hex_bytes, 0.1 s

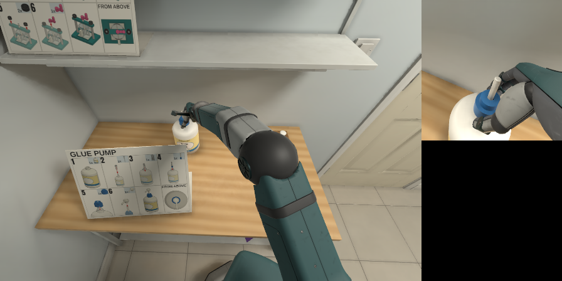R -122 591 614, -43 90 11, 7 -9 99, 51, tips 16 13 125, 22 80 126, 4 79 125. Base. Head 34 50. Camera 779, 0 77 64, 100 0 0

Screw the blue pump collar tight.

80880180086268962A73B800800800800800800800800800800800800800800
